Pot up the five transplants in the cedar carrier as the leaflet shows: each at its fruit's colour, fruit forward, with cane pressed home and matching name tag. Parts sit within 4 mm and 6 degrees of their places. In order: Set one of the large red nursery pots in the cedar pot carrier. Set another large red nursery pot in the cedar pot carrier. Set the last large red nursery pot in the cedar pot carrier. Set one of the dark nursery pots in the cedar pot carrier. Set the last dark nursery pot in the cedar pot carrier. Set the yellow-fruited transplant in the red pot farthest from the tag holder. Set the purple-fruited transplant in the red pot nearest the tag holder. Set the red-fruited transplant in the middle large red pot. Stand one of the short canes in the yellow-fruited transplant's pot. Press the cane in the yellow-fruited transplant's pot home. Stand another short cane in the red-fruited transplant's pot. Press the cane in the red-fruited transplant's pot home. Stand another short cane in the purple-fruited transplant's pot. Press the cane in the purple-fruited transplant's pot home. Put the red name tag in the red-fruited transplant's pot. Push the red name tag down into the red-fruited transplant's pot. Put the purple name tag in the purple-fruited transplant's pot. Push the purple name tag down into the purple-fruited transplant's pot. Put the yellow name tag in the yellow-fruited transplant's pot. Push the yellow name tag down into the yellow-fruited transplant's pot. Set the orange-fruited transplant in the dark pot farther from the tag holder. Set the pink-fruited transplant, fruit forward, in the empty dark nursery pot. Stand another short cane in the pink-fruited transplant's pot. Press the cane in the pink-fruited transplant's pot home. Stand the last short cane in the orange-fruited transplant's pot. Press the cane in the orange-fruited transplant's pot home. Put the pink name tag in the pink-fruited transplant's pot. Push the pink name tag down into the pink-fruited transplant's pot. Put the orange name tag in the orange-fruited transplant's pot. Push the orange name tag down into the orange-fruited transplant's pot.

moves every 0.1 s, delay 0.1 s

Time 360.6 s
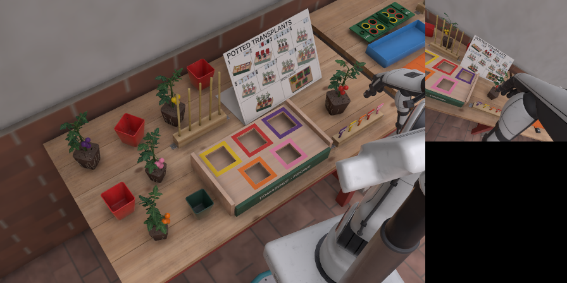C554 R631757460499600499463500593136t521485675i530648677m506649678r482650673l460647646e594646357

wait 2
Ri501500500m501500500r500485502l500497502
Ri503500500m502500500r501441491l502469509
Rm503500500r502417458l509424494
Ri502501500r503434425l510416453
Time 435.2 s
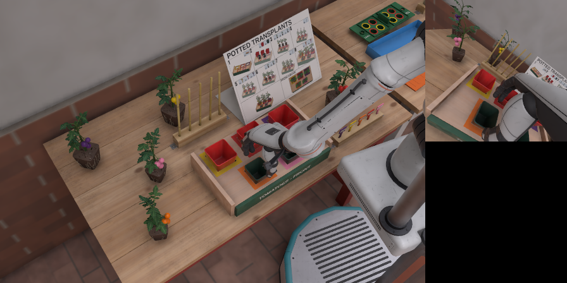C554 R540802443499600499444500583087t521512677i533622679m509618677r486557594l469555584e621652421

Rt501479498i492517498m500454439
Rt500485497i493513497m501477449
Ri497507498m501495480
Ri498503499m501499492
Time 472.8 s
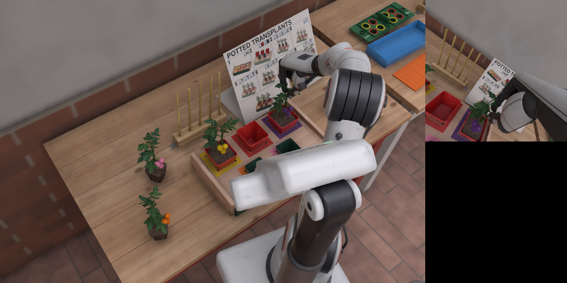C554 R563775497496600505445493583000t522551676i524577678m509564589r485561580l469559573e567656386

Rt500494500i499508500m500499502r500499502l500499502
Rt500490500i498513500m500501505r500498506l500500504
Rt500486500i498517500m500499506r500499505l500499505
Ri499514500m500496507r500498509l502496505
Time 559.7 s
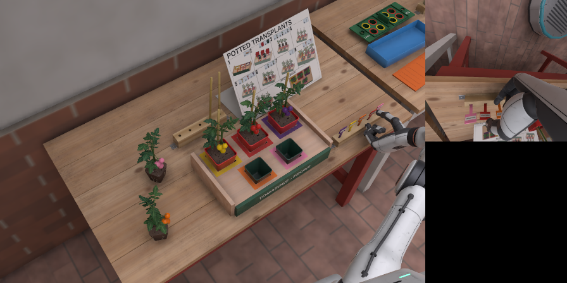C554 R649817498471518594461587471024t521535676i521600679m509562605r486557594l470556585e622719374

R470486471i500498499
R475487475i500499500
R481490481500498500500
R489494490
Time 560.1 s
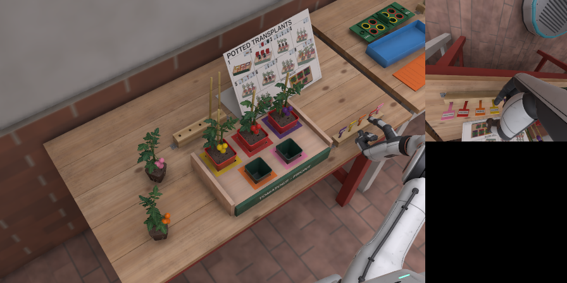C554 R637811484472518594461587472023t521535676i522598678m509562605r486557594l470556585e618699370

R496497496500499500500
R499499499
hold
hold
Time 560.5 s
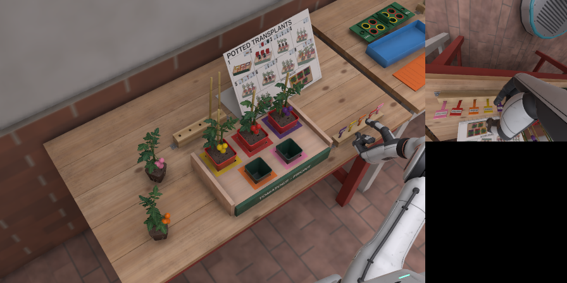C554 R634810482471518594461588471023t521535676i522598678m509562605r486557594l470556585e617696369

hold
hold
R508502507501500501500
R516506516
R522510521502499502500
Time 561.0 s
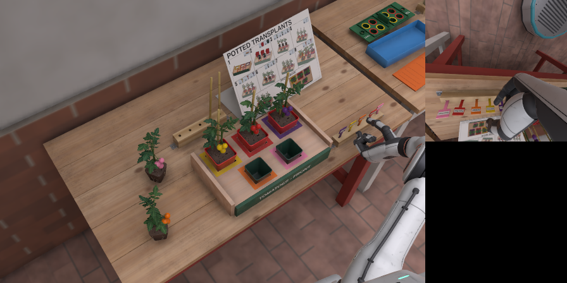C554 R637811484471517594460587472023t521535676i522598678m509562605r486557594l470556585e617698370

R525510524503499502500
R525510524502500502500
R522509523502501502500
R514506521503501501500
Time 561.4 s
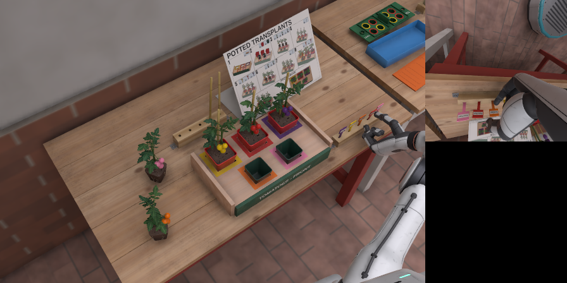C554 R647815495468514594458586473023t521535676i522598678m509562605r486557594l470556585e623717373

R504503519502501501500
R496500517
R493498514501501500500
R494498507
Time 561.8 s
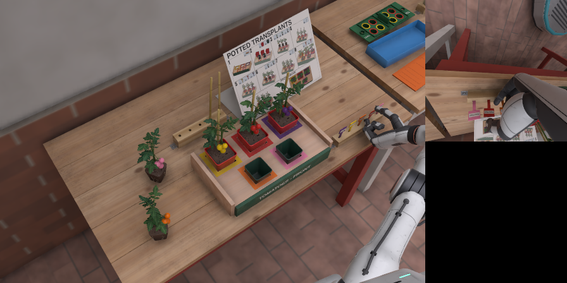C554 R649817503468513594457586474022t521535676i522596678m509562605r486557594l470556585e623733376

R496499503
hold
Ri499503501
Ri499504501
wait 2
R500501500i500501500
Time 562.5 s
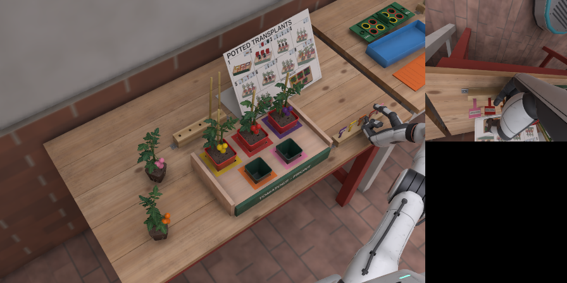C554 R648816505469512594457586474022t521535676i521595678m509562605r486557594l470556585e622734376

R501501501t500504499i500496499m500500498r500501499l500500498
R501502501t501507499i501493499m500499495r500500496l500500496
R502502501t501505499i501496499r500500496l501500496
Rt500504499i500497499m500500495r500500496l501501496
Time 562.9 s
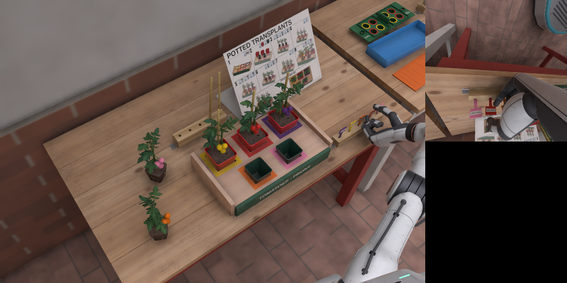C554 R648817505469512594457586474016t522539676i522591677m509561603r486557592l470556583e622736376

R502499500t500504500i500498500m500500495r500500496l501501496
Rr500501496
Rt500501500i500499500m500500496r500501496l500501497
R500499499t501502500i500499500m500501496r500501497l500501497
